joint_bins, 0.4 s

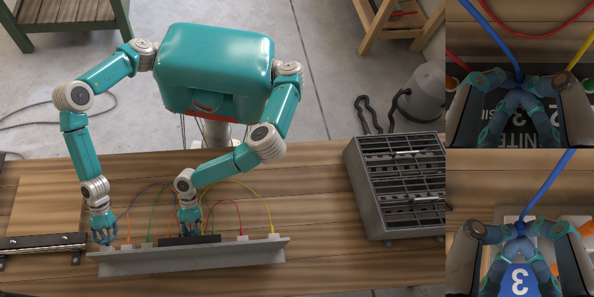R joints 105 44 -134 78 -91 12 -173, 665 -252 906, 61 17 -78, 34 83 45, 2, tips 0 -11 119, 13 0 121, 0 4 116, -5 0 116. L joints 103 16 -109 76 -113 63 -115, 587 29 906, 62 15 -77, -70 54 -46, 1, tips 0 11 120, 14 0 121, 0 -4 116, -5 0 116. Torso joints 429. Base. Camera 825 177 2015, -48 -8 -88, -19 98 1

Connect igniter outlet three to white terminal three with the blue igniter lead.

129 126 125 128 127 126 128 0 128 128 128 128 128 128 128 128 128 128 128 128 128 127 129 126 129 128 127 0 128 128 128 128 128 128 128 128 128 128 128 128 128 128 128 128
